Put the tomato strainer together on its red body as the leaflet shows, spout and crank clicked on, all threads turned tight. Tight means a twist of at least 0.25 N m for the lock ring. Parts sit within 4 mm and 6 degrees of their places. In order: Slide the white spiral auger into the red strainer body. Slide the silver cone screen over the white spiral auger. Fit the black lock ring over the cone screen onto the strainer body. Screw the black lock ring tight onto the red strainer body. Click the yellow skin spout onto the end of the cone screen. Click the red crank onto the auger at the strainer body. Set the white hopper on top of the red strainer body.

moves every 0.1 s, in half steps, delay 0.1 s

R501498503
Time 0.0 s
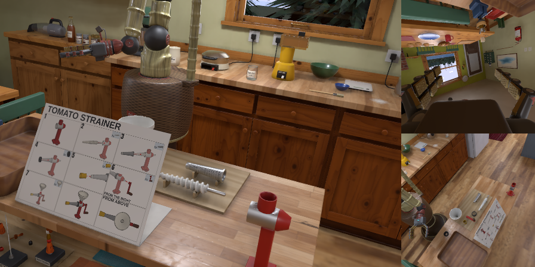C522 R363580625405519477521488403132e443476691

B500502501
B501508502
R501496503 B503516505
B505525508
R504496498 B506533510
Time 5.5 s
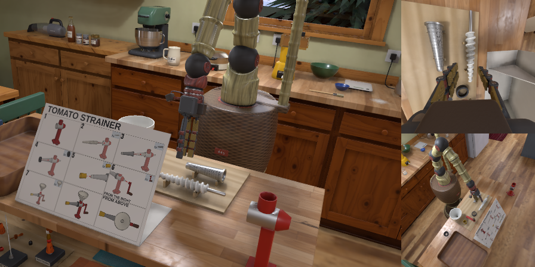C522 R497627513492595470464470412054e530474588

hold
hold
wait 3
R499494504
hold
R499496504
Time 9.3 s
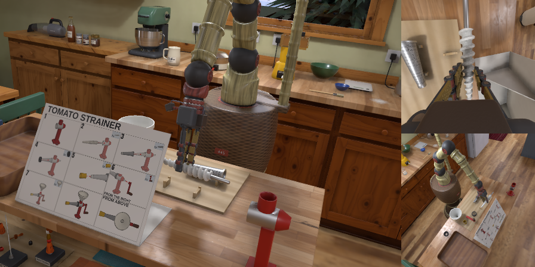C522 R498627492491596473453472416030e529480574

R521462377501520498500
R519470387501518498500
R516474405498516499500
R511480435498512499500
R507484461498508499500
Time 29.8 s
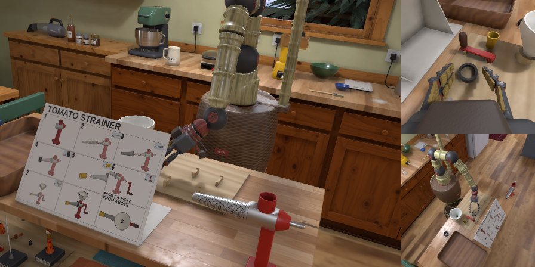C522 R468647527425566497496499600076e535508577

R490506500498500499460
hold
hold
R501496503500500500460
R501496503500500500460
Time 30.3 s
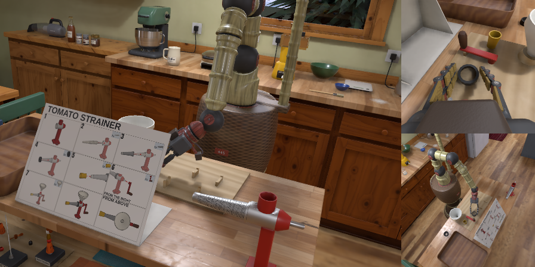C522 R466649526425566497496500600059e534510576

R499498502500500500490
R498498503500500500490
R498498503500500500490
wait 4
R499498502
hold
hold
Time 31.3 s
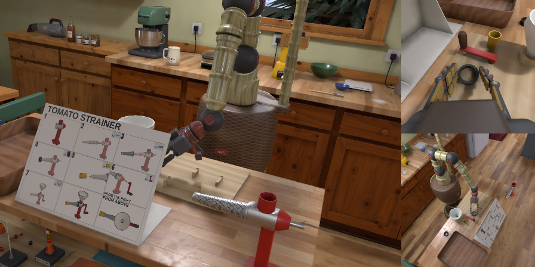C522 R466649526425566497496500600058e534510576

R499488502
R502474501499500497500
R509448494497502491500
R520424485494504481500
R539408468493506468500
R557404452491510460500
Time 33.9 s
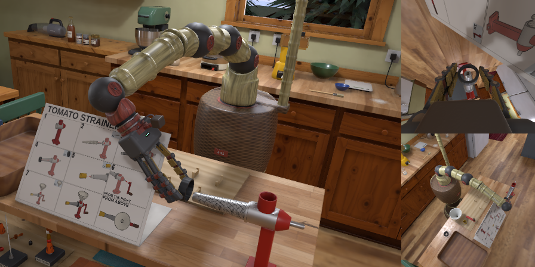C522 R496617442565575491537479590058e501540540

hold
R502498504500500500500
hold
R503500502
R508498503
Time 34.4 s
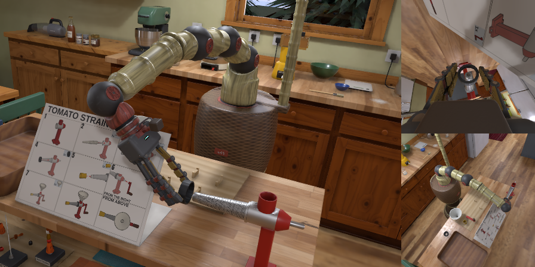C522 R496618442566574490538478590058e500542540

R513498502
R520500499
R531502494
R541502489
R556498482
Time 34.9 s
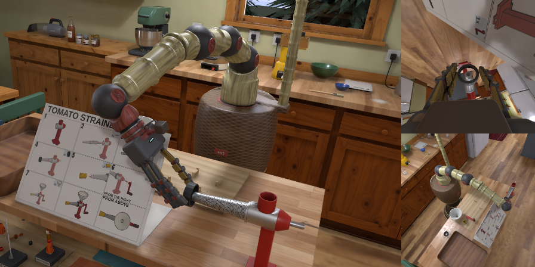C522 R499619441566574490538478590058e502541539

R569496477
R577496472493500503500
R580496472484500506500
R572494476468500512500
R561494481453500519500
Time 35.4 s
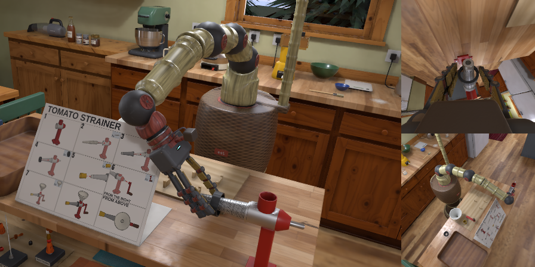C522 R515620435565575488538481591058e512535537

R541492489443500524500
R525492495439502526500
R512496501437502525500
R505498503437500525500
R499500504437500525500
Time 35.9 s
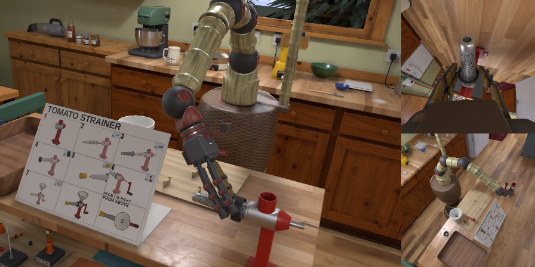C522 R528619430552573455537529588058e523513550

R498498503439500526500
R497500505439502526500
R497498505436502527500
R497500505433500527500
R498498503428500528500
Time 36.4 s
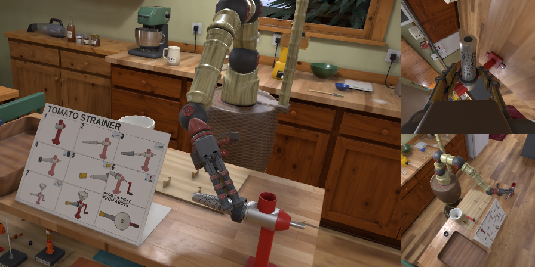C522 R528620431536545418522581554058e528518562

R496498502428502528500
R495498504430502528500
R495496504442502521500
R497496505459500513500
R499494504477500509500
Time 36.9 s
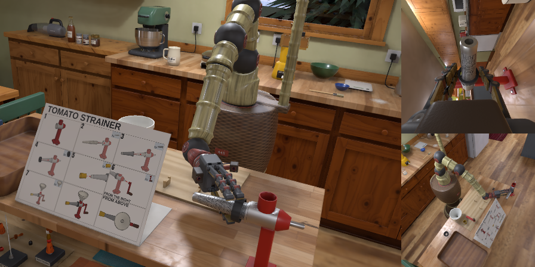C522 R528621431531501405500600501058e529542564

hold
R499494504497500501500
hold
hold
hold
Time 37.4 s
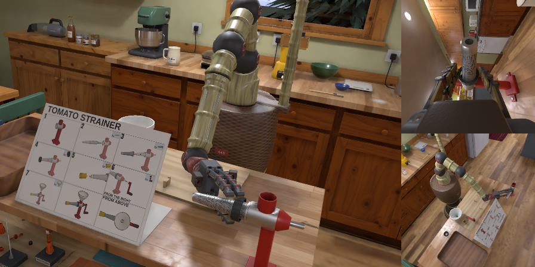C522 R528620431531492405496599491058e529546563

hold
R501494503
hold
R499494502
hold
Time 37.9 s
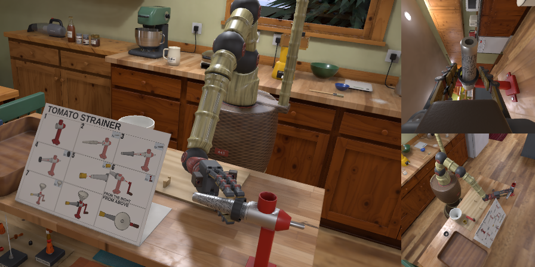C522 R528620431531492405496599491058e529546563

hold
hold
R501496503
R503496502
R508496503
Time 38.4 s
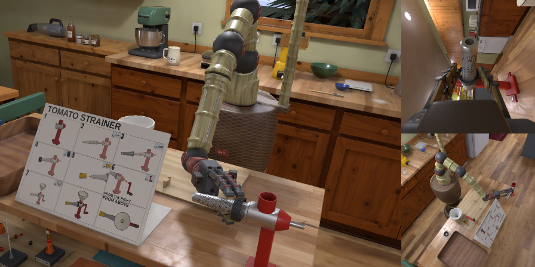C522 R528620431531492405496599491058e529546563

R509496501
R510496500
R510494500
R507494500
R507494500
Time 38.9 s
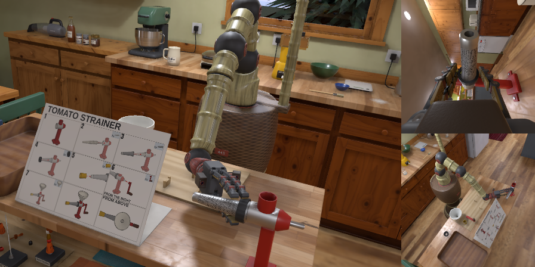C522 R531620430531492405496599491058e530546563

R506492499
R508492498498498499500
R512492496
R515492496
hold
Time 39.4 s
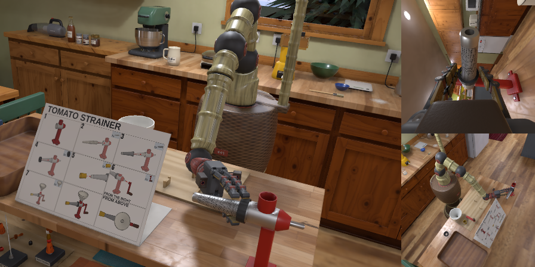C522 R531620430531493405496599491058e531546563

R515492496
hold
hold
R514492497
R499494502
R488494507
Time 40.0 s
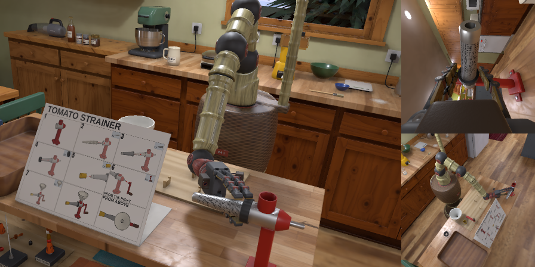C522 R533620429531492405496599490058e531546563

R480494511
R471494514
R463494519
R462494520
R483496510
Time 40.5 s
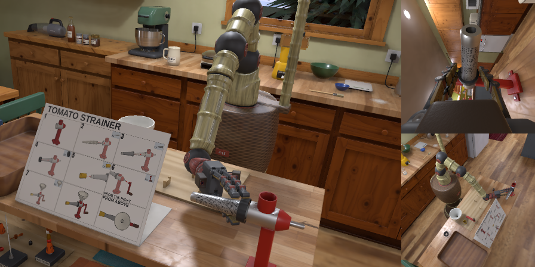C522 R529620431532492406496599490058e529546563

R497498501
hold
hold
hold
R497494505
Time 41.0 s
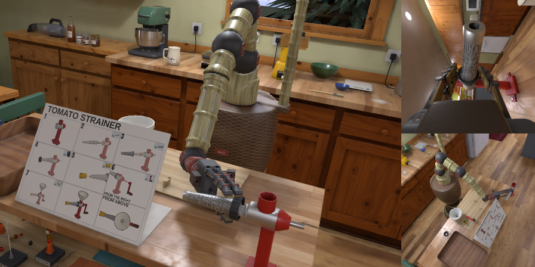C522 R527620431531492405496599490058e528546563

hold
hold
R498494503
hold
hold
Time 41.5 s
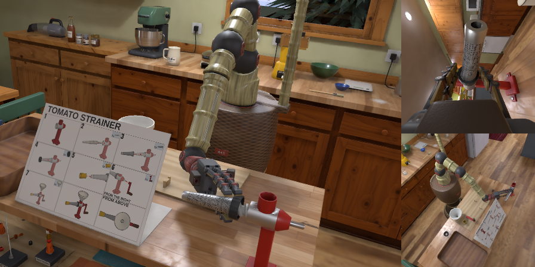C522 R527620432531492405496599490058e528546564

R499496504
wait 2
R502496501
R506498499
R511500498
R514500497
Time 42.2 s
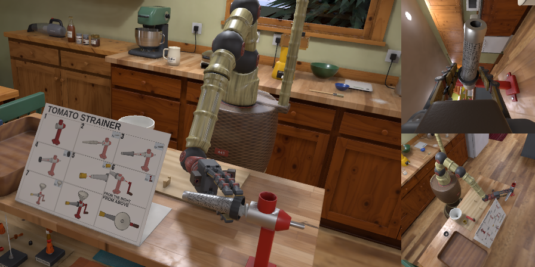C522 R528620431531492405496599490058e528546563

R514498497
R514496497
R511496498
R508494498
R507494500
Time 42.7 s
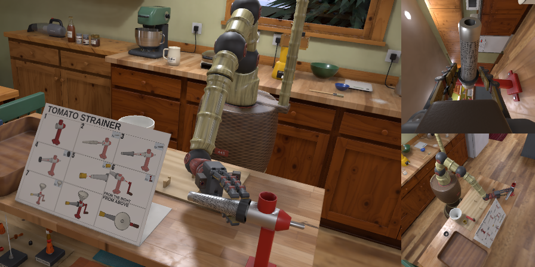C522 R531620430531492405496599490058e530547563

R507494500
R507494500
R507494500
R504496501
R504496501
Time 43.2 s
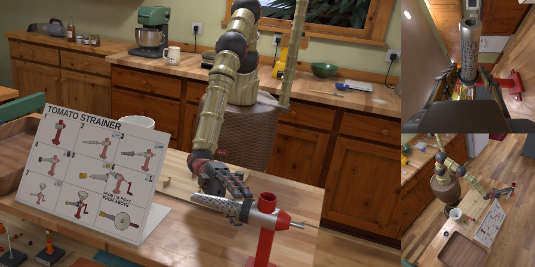C522 R533620429531492405496599490058e531546562

hold
hold
R504496501508500496500
R503494499518500491500
R504494498536500483500
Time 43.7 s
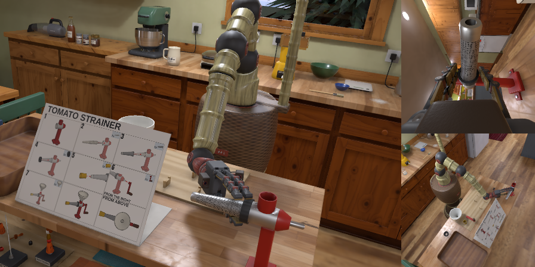C522 R533620429531495405498600494058e531545562

R505494496551500479500
R505494496562498472500
R508494496569498470500
R506494495568500471500
R508496496562502472500
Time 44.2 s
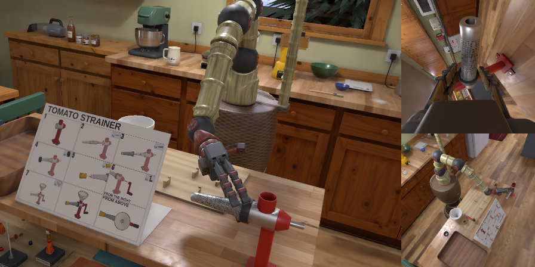C522 R533619429535536414518588545058e531525564

R508496496558502474500
R508496496556502475500
R508496496556502475500
R509496494556502475500
R509498494558502474500
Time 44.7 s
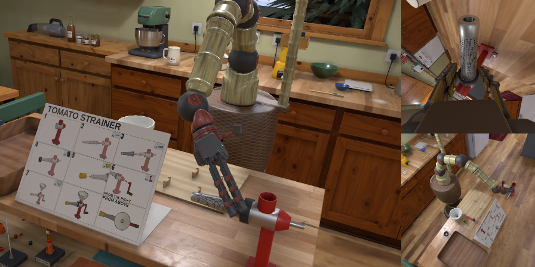C522 R532619429547567442534547582058e527511553

R509498494558502474500
R506498495557502476500
R508498496552502477500
R508498496546502478512
R507498497536502483500
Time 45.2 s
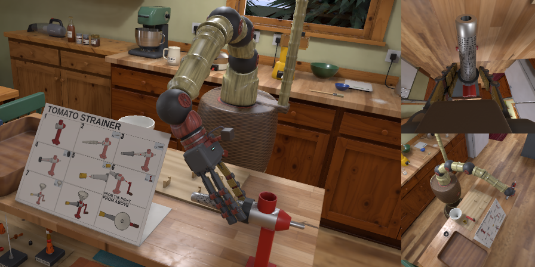C522 R532619428562576480538493592058e521525538

R507498497524502490500
R508498498512504496500
R507498500
R508496503498502499500
hold
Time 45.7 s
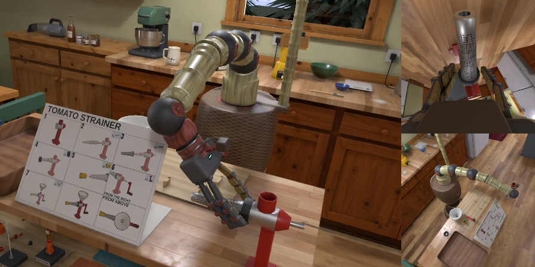C522 R533619427567574492538475589070e519542531

hold
hold
hold
hold
hold
hold
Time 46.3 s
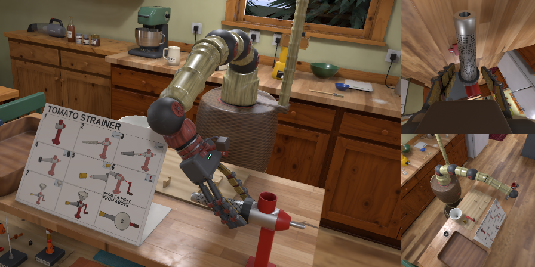C522 R533619427567574492538476589070e519541531

hold
R499496504491500503500
R499496504480500508500
R501492506465500515500
R502492508456500518500
R502494508448500520500
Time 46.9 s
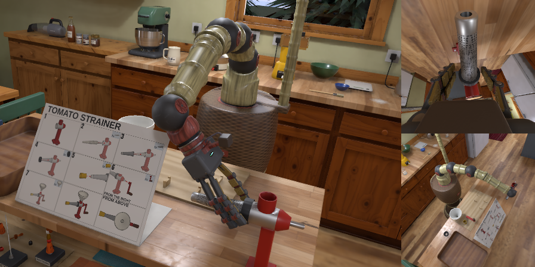C522 R533619427563575482539490592070e521530535

R499498504441500523500
R499498504436500527500
R498496506438502528500
R498496506439502526500
R499498504442500526500
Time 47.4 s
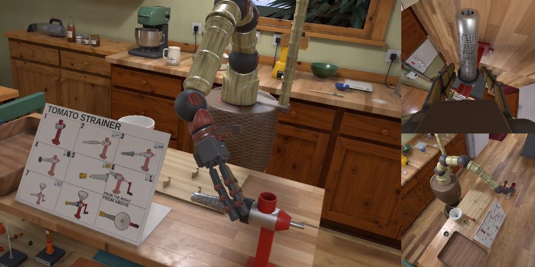C522 R534619428548567443535544582070e527511550

R499500504443500524500
R498498503441500523500
R498498503437500525500
R499498504433500527500
R501496503430500528500
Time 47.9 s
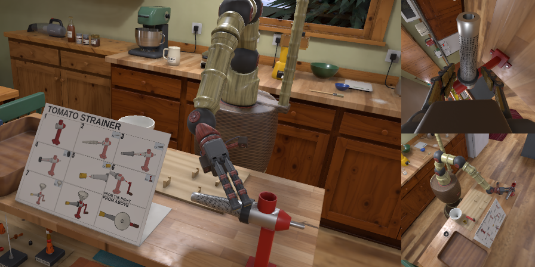C522 R534620429535539415520585548070e531519561

R499496502428500528500
R498494503435502524460
R497496505454502517460
R499490504472500510460
Re504554512
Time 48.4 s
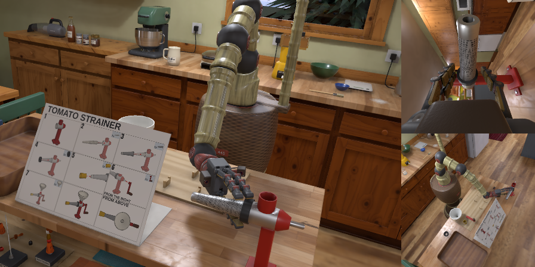C522 R533621429530498405499600498070e531541561

R501494503501500498500
R500492500511500495460
R500494500525500488460
R501494498542498480490
R504494498558498474490e505434518
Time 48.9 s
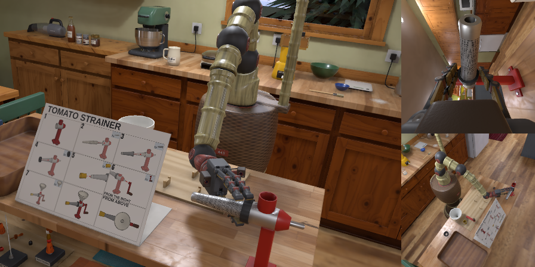C522 R533620429531500405501600501058e532540562

R504494498568498471490
R502494497570500472500
R503496495564500473500
R503496495560500476500
R503496495556500478500
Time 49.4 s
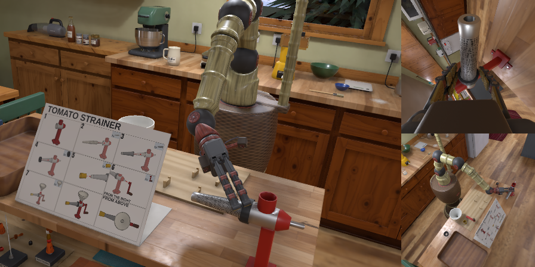C522 R533619429537545419523580555057e531519562

R503496495556500478500
R505496496556500478500
R505496496557500476500
R505498496557500476500
R503498495557500476500
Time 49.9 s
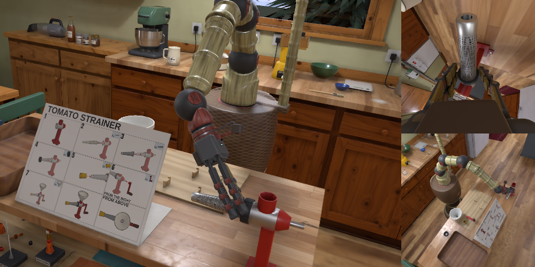C522 R533619428550571450536535586057e526512549

R503498495553500478500
R503498495550500481500
R504498498541500482512
R504498498530500489500
R504498498517500492500
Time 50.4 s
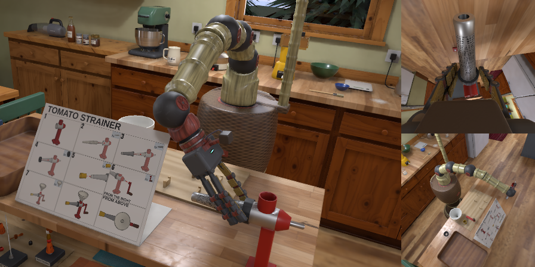C522 R533619428564575485539484591057e520534534

R504498501507500497500
hold
R503498502
hold
hold
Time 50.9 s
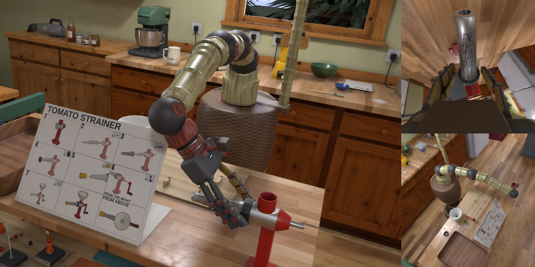C522 R534619427567574492538476589070e519542531

hold
hold
hold
R501496506491500503500
R501496506478500507500
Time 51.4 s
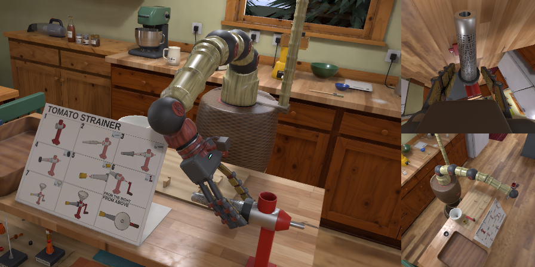C522 R533619427567574492538476589070e519542531

R501492506465500512500
R500494507456500518500
R500494507451500522500
R501496506445500523500
R499496504439500526500
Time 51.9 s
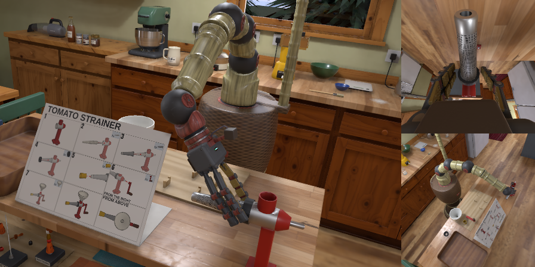C522 R534619427558575468539509592070e523520541

R499498504436500527500
R498496506439502526500
R498498506440502524500
R498498503441500523500
R499500504443500524500
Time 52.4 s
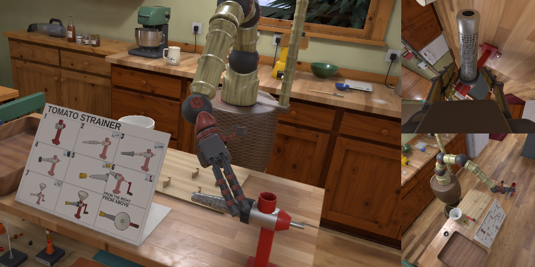C522 R534619428542559431531563572070e529511556

R499498502439500526500
R501496503433500527500
R499496504430500528500
R498496503428500528500
R498496503435500524460
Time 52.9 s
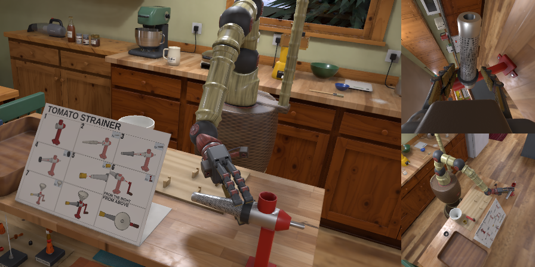C522 R534620429532523408511595528070e532528564

R498496503452502518460
R501492503469500510460
Re503546509
R499492504498500499460
R499494504511500495460e503500509
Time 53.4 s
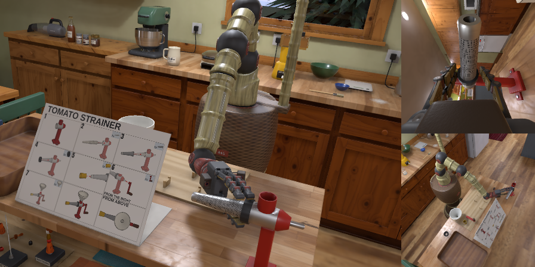C522 R534620429531494405497600492062e532545562

R499494502524500490490
R500494500541498482490
R501494498557498476490
R503494499568498471500
R503494499568500471500
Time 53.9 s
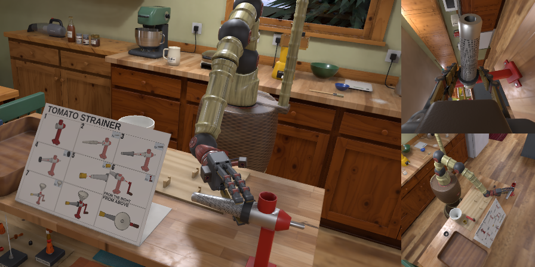C522 R534620429532516407509598520057e532534565

R501494498564500473500
R502494497558500474500
R502496497556500478500
R502496497555500477500
R502496497556500475500
